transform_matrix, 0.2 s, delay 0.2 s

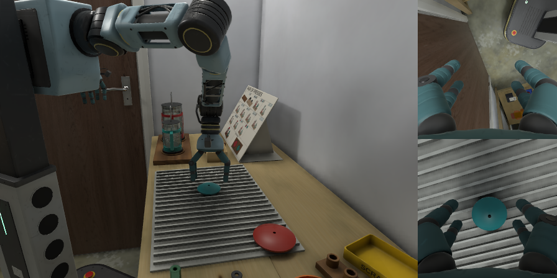R 202 -449 827, -24 -9 -97, -33 94 0, 84, tips 19 -51 131, 19 50 131, -19 50 131, -19 -50 131. L 383 202 999, 0 0 -100, -97 -26 0, 80, tips 19 48 131, 19 -48 131, -19 -48 131, -19 48 131. Base. Camera -480 -764 1201, 86 40 -32, 42 -91 -1
right matrix: -0.911 -0.334 -0.244 0.202 -0.323 0.943 -0.085 -0.449 0.258 0.001 -0.966 0.827; gripper: 0.084; thumb: 0.019 -0.051 0.131; index: 0.019 0.050 0.131; middle: -0.019 0.050 0.131; ring: -0.019 -0.050 0.131
left matrix: 0.260 -0.966 0.000 0.383 -0.966 -0.260 0.004 0.202 -0.004 -0.001 -1.000 0.999; gripper: 0.080; thumb: 0.019 0.048 0.131; index: 0.019 -0.048 0.131; middle: -0.019 -0.048 0.131; ring: -0.019 0.048 0.131
base: 0.000 0.000 0.000

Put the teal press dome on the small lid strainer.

right matrix: -0.911 -0.334 -0.244 0.199 -0.323 0.943 -0.085 -0.447 0.258 0.001 -0.966 0.818; thumb: 0.019 -0.050 0.131; ring: -0.019 -0.051 0.131
left matrix: 0.260 -0.966 0.001 0.383 -0.966 -0.260 0.004 0.202 -0.003 -0.002 -1.000 0.999
